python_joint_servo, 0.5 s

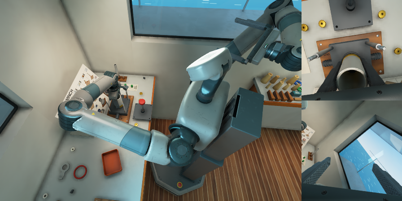R joints 36 135 103 135 142 -114 56, 56 -267 1406, 95 -30 -8, -17 -72 67, 128. L joints 106 15 -114 102 -78 68 -77, 561 11 900, 0 0 -100, -36 93 0, 58. Torso joints 663. Base. Camera 86 430 1783, 26 -50 -82, -89 -45 0
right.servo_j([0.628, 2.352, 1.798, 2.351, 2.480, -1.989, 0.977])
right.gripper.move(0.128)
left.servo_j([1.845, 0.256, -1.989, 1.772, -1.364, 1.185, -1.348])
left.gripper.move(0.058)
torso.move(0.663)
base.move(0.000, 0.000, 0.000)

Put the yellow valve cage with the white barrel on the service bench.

right.servo_j([0.627, 2.353, 1.798, 2.349, 2.479, -1.989, 0.976])
left.servo_j([1.951, 0.439, -1.993, 2.023, -1.358, 1.201, -1.297])
left.gripper.move(0.048)
